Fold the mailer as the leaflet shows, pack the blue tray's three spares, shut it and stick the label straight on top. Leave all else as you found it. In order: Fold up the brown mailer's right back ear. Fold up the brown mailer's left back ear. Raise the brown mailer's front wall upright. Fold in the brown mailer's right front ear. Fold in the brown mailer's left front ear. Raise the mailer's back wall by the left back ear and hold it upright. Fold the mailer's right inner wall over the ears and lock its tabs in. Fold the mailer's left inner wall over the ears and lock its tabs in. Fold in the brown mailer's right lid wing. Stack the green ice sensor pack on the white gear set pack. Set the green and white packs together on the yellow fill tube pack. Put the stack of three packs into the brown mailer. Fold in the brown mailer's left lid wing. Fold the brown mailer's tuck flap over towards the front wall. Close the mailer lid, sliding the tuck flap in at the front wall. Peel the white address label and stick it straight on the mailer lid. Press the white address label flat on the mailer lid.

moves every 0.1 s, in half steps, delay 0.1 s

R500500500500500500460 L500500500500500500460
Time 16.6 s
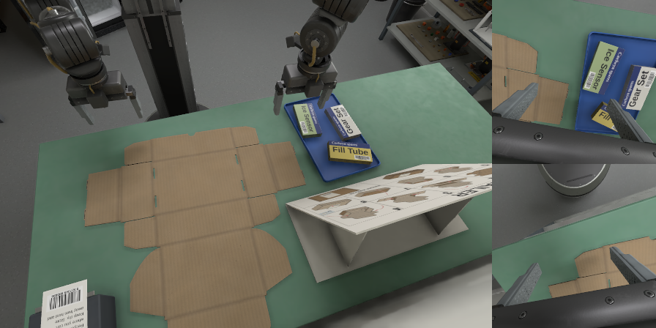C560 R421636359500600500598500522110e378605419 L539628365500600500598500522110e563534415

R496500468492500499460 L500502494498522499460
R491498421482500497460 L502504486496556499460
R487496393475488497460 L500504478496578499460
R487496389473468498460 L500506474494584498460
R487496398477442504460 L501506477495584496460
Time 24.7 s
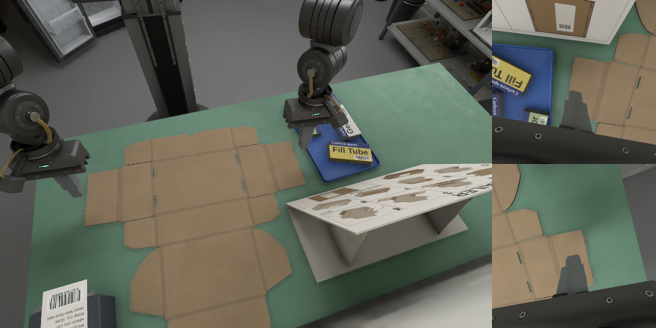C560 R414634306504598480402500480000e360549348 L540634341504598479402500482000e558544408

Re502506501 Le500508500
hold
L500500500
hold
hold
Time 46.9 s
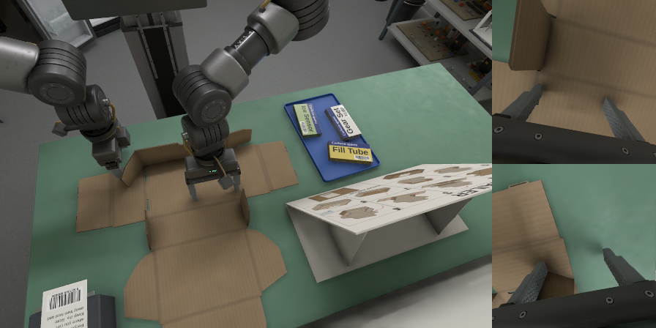C560 R427652335500600501475499597090e372556328 L487655316505598479403500475096e524561366

R570492498
R566488512500500500460
R557484519500500500460
R547482517500500500460
R527488507500500500460
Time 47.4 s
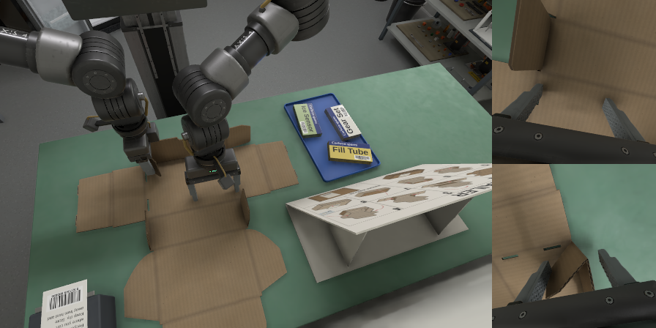C560 R444648338499600501475499597069e388555330 L487655316505598479403500475096e524561366

R511498500500500500460
R501502496500500500490
R500504496500500500490
R500504494500500500473
hold
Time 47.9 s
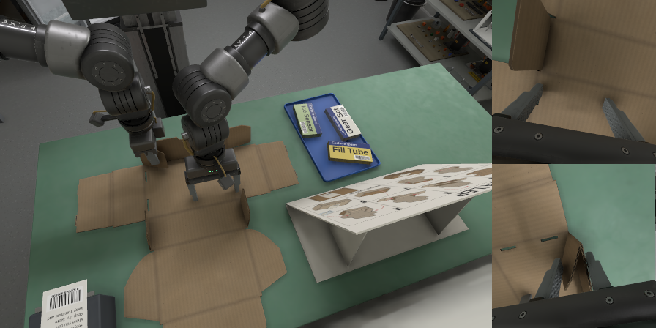C560 R446647339500600500475500597037e391554331 L487655316505598479403500475096e524561366

hold
hold
hold
hold
hold
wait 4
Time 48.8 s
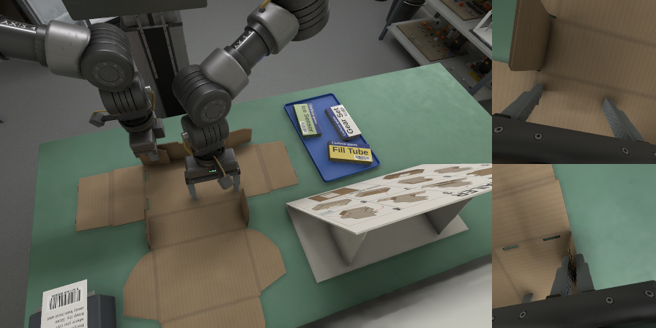C560 R446647338500600499476501597009e391554331 L486655316505598480403500475096e524561366

R498504499504498500540
R498502499504498500540
R498502499504498500540
R501502498503498499540
R502500494502500501527
R502486494e499480502
R502464494e501450507
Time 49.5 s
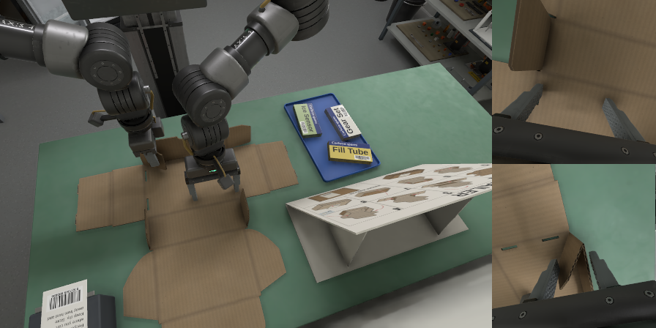C560 R446646339500600500475500597056e391552331 L486655316505598479403500475096e524561366

R501434496e497424512
R502418494e493424512 L500528500
R502446494 L500504500
R506484491502500501504 L501472503502496501494
R525502469 L511434515503472503500
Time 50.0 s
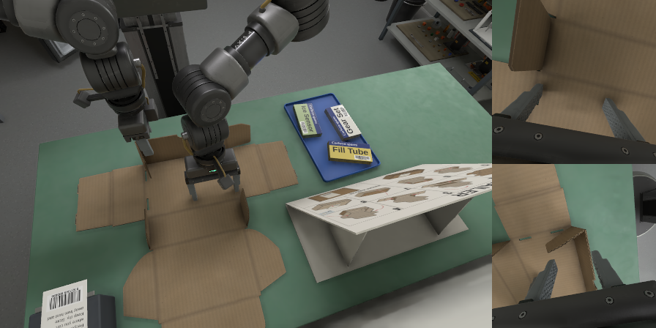C560 R446631338500600500475500597056e390539333 L486655317505598480403500475096e524561366

R550504447 L520410536504446506500e528438516
R557514439 L531416556503434508500e538426524
R554526440 L540430572505430509500e542420530
R545550447 L542450584507428509500e546424536
R532574459 L538468593507428509500e553446541
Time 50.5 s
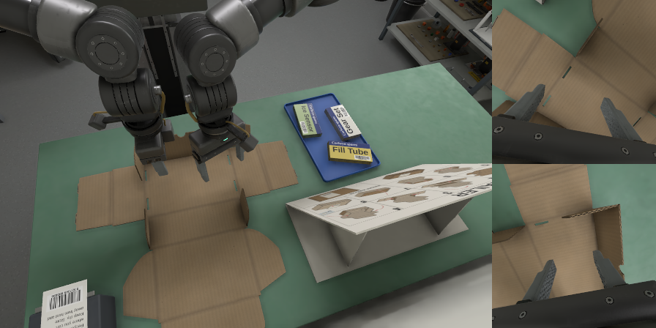C560 R457634325499600501475499597060e401542336 L492635327507599486424496435090e532545371

R516588476 L528484602507430509500e549462539
R506588490 L517494608507430509500e544476535
R501568498 L506500613507430509500e544496531
R500546500 L502504613507428509500e544508529
R500534500 L497508613507428509500e537508526
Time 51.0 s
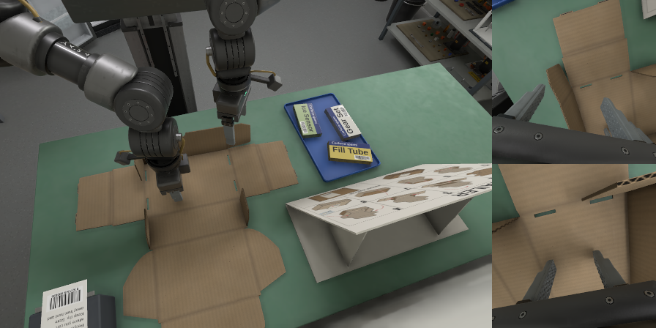C560 R462653319499600501475499597060e410557338 L499631354505600494480496402090e545536380

R500530500 L494516605508436507500
R499534502 L495544587507460505500
L498568559505484504500
L500552528
L500520506502500501500
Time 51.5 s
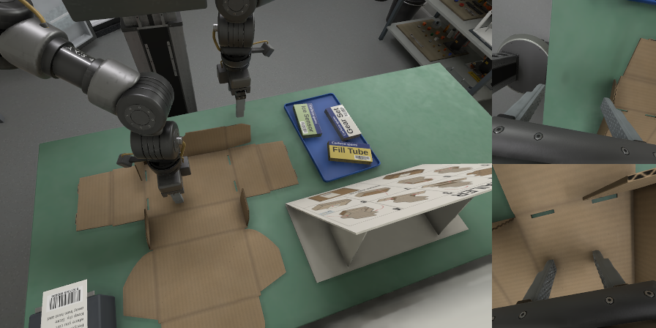C560 R462655319500600500475500597060e410559338 L497639379500600500525500403090e552544383

hold
hold
hold
hold
L503502493
L504502491
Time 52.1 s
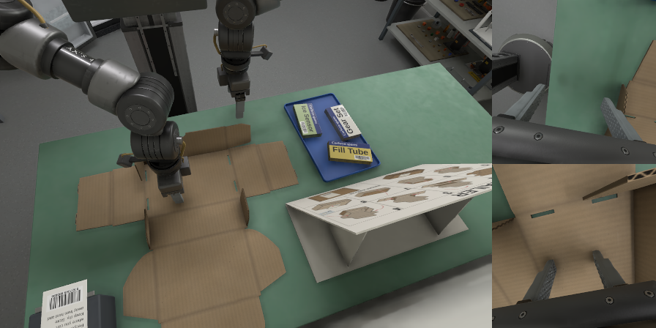C560 R462655319500600500475500597060e410559338 L497642381500600500525500403090e552546382

hold
hold
hold
L520534478
L537562457500502500500
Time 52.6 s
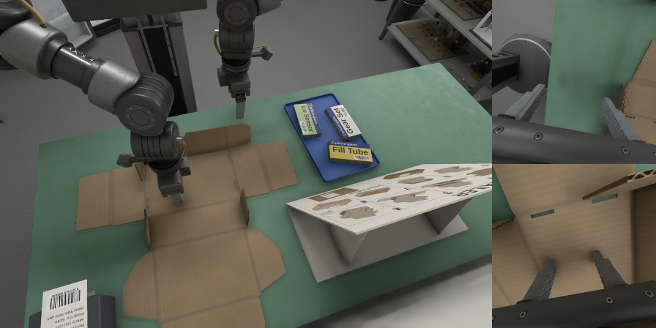C560 R462655319500600500475500597060e410559338 L498642380500600500525500403090e552546383

L538556442
L529530434e502510501
L516512429e489496491
L507504425e484500487
L492502430e470500477
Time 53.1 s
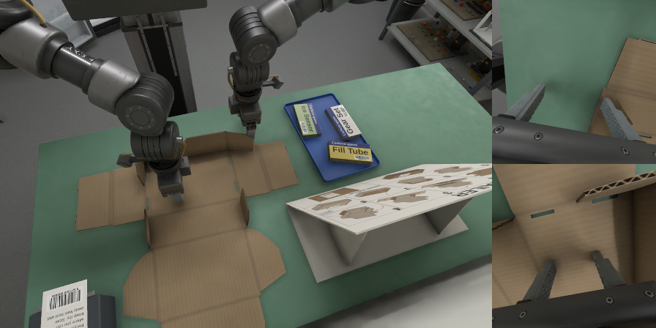C560 R462655319500600500475500597060e410559338 L505651364500600500524500403090e555553384

L478500433e461498469
L459500442
L448500453
L441494465
L438488477500500500460
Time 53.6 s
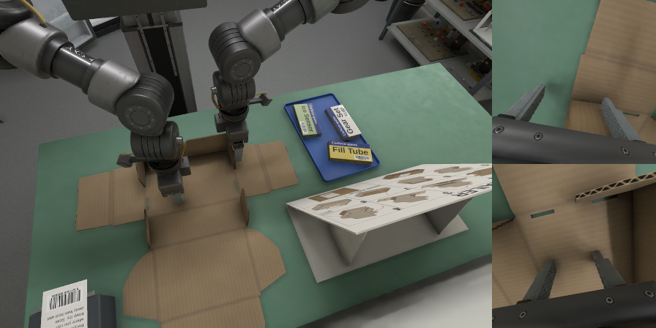C560 R462655319500600500475500597060e410559338 L495651350500600500524500403090e544553376

L441482487500500500460
L452480491500500500460
L473488493500500500460
L491498494500500500460
L502504494502500501490
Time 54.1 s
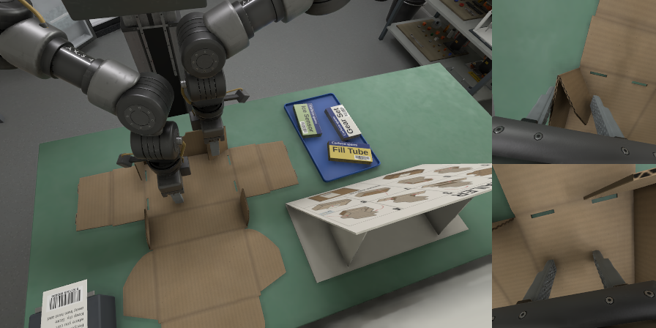C560 R462655319500600500475500597060e410559338 L483646349501600500525500403048e533551370

L504506495502500501490
L504506495500500500490
L502504494500500500467
hold
hold
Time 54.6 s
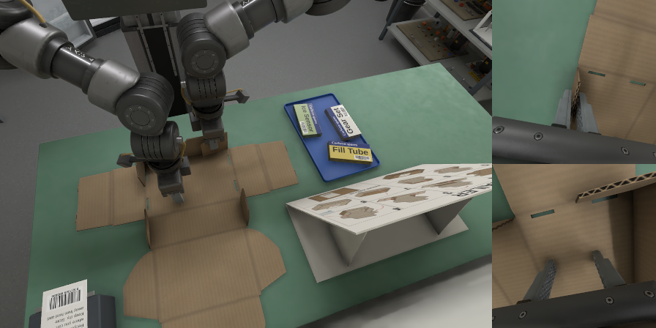C560 R462655319500600500475500597060e410559338 L483646348501600499525499403009e533551370

hold
L500502500504502501500
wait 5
L502502501504502501540
L502502501504502501540
L501502498504502501540
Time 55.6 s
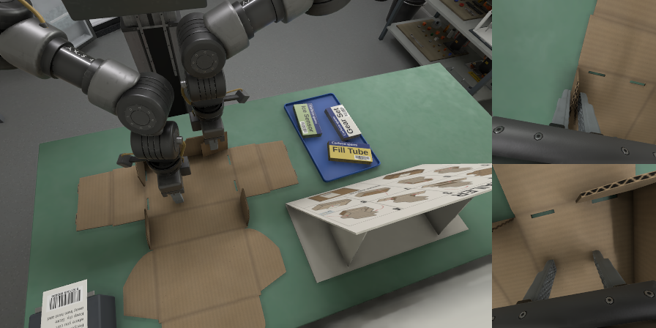C560 R462655319500600500475500597060e410559338 L483646349501600499525499403027e533551370

L500502496502500501529
hold
hold
hold
hold
L502500494
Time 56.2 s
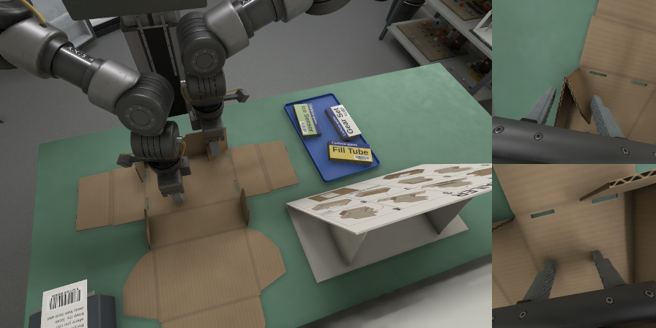C560 R462655319500600500475500597060e410559338 L483646349500600500525500403056e533551370

L502486494
L502464494
L501436496e504446512
L506420490502502501540e501424518
L527438466502500501540e506442517
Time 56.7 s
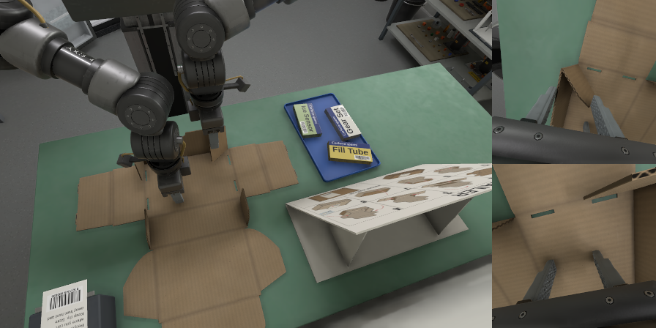C560 R462655319500600500475500597060e410559338 L483636349500600499524499403056e534545371

L547468437502500501540e508472512
L556494421504500501538e501494503
L551502415504500501500
L544506412
L539510414503500499500
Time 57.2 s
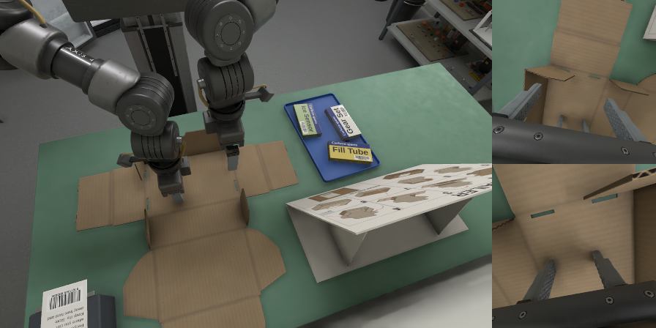C560 R462655319500600500475500597060e410559338 L494628332499600502524502403100e534537373

L536512411503500499500
L532514409502500501500
L528522410502500501500
L523534417503500499500
L513556441
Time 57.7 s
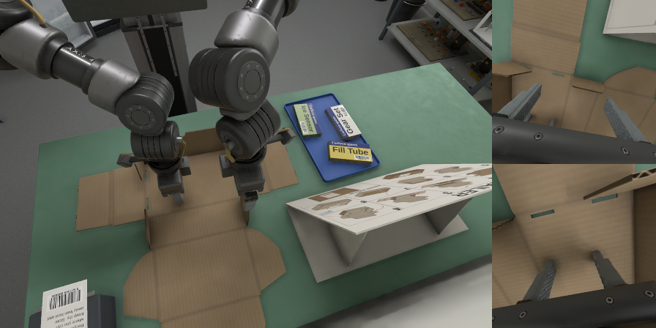C560 R462655319500600500475500597060e410559338 L503631309499600504524505403100e519544366

L505576472500500500500
L504562489
L503530493
hold
L500506496
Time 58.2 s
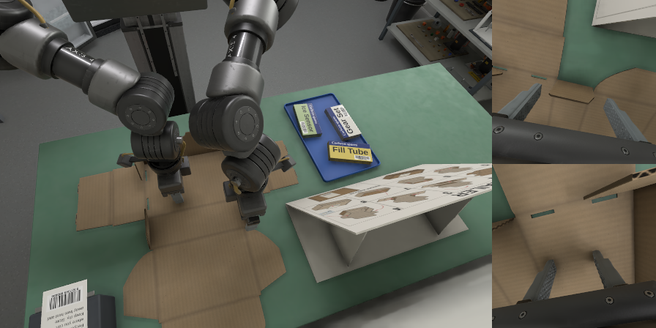C560 R462655319500600500475500597060e410559338 L504642304499600505524505403100e507556362

hold
hold
L501506496
L501508496
hold
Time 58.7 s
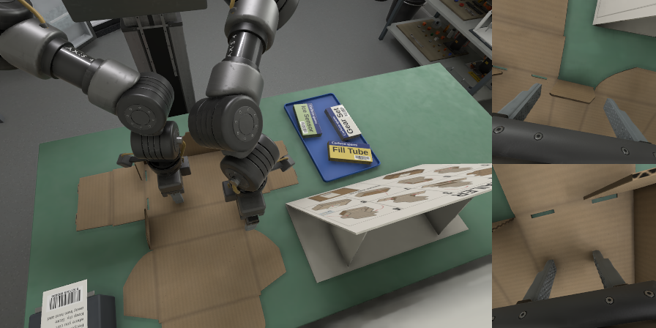C560 R462655319500600500475500597060e410559338 L504643304499600505524505403100e507556362

hold
hold
L503512508502500501496
L503516519503500499492
L501506518
L499494513502500501491
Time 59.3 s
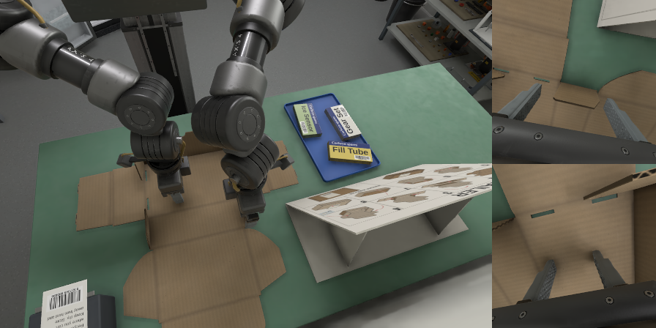C560 R462655319500600500475500597060e410559338 L504644308499600505524505403093e512555363

L496482516
L494476526506502502500e526464510
L492476536509502504500
L491478544512502503503
L488484551512502503500
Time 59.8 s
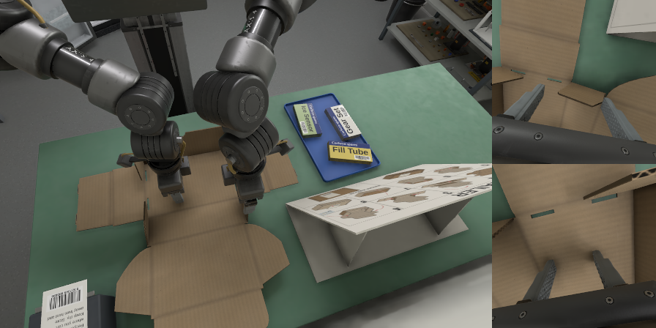C560 R462655319500600500475500597060e410559338 L503638313499600506523506403091e518548365

L488492558510502502504
L486502561510502502500
L487512559511502504500
L489524554
L491532544510500502489
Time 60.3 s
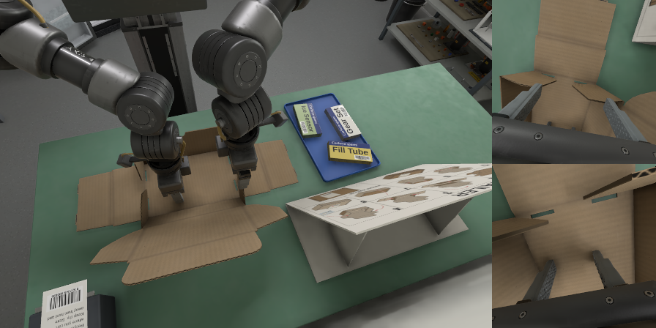C560 R462655319500600500475500597060e410559338 L499633327498600510522510403099e529543370

L492538529508500501500
L496540511506500502472
L498538495502500501500
L500534485500500500490
L500536483496502499500
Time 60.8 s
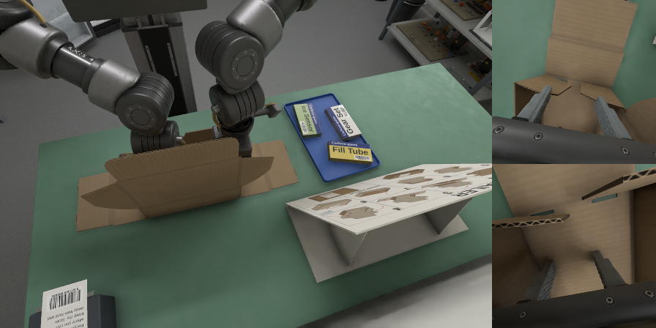C560 R462655319500600500475500597060e410559338 L497636333498600509522509403069e534545371

L502536484492502499500
L503538486492500499500
R500530500 L504540491496500500482
R500510500 L503540493500502500500
R500488500
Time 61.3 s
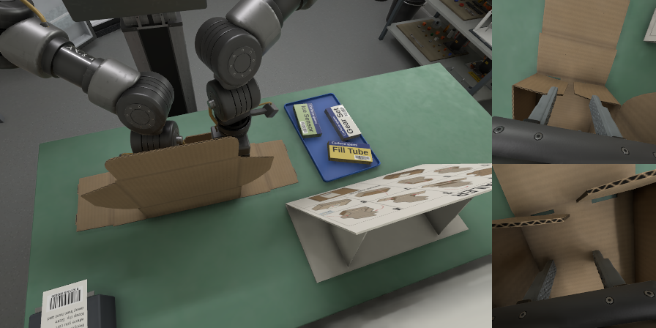C560 R462655319500600500475500597060e410559338 L497638331500600500522500403043e535546372

R501466498
R500448496500498500490
R492434503497480503500
R484424508493462506500e480418503
R467426506491456505500
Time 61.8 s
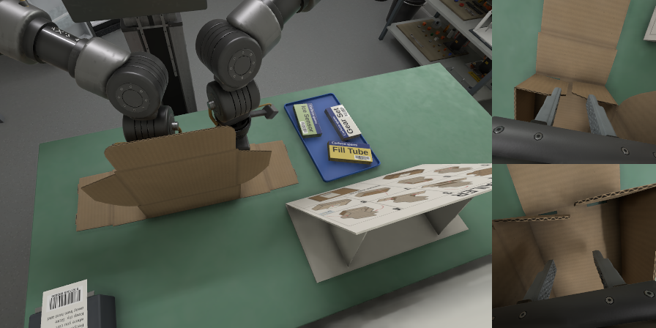C560 R461644321499600499469501595053e408551337 L497638331500600499522499402041e535546372

R450434501491454505500
R433456490491454507500
R421478483493456508500
R414494478493456508500
R414502474491454505500e424470491
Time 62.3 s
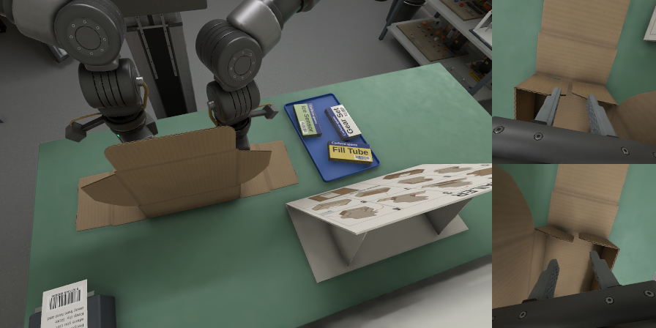C560 R443628321496599487430506571050e390531335 L497638331500600499522499402041e535545372

R414514472491454505500
R414522472491454507500
R416530473491456507500
R421536472491456507500e415528485
R421540472493454506500e405552483
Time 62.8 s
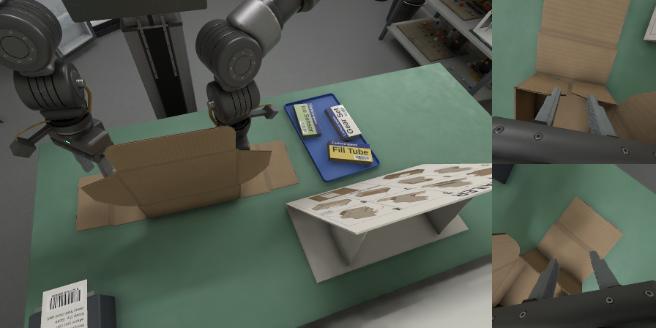C560 R422632316498597478408507538050e373529333 L497638331500600499522499402041e535545372

R419540470493454508500e397554489
R422542469491454507500e399544498
R427544466490454504500e401554505
R428548465491454505500e400556512
R433548464491458505500
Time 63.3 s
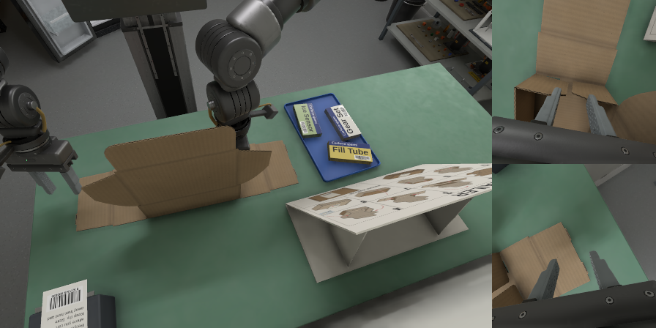C560 R400642309504595470400503496050e346542332 L497638331500600499522499402041e535545372

R458532475494474504500
hold
hold
hold
hold
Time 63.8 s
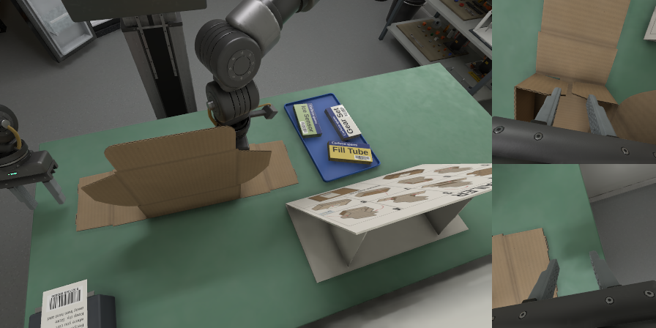C560 R390648305508594467403500476050e334549334 L497638331500600499522499402041e535545372

hold
R503504493
R506506490
R506508490
hold
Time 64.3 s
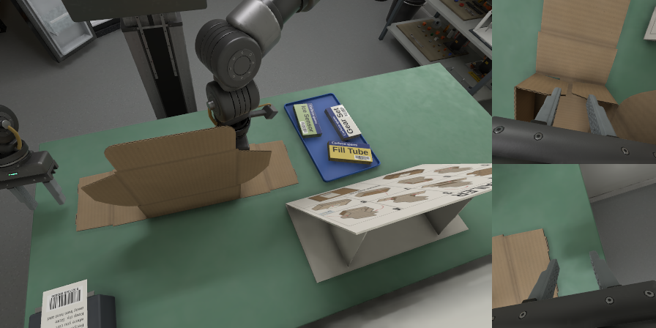C560 R391648304508594467403500476050e335549334 L497638331500600499522499402041e535545372

hold
hold
R503518499500498500500e494522500
R504532501e492538499
R504538500e494538500
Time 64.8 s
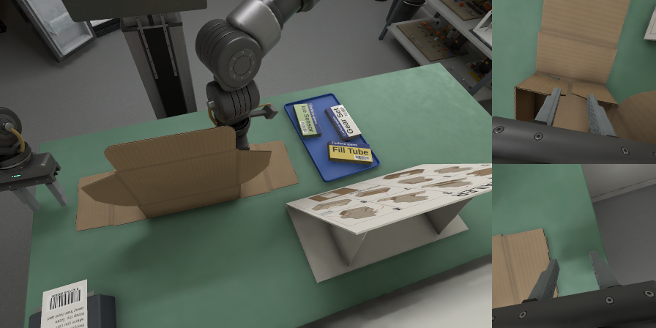C560 R391651305508594467403500475050e334553334 L497638331500600499522499402041e535546372

R506532496
R512520498
R518510499
R520506499
R520506499
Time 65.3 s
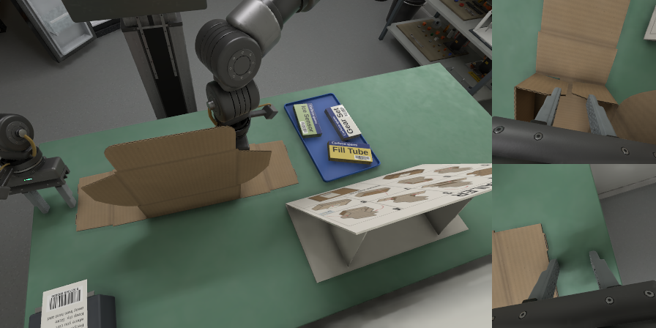C560 R393655305508594467403500475050e336557333 L497638331500600499522499402041e535546372

R516506498
R510504496
R510500496
R510494496501500496500
R512488496501500492500
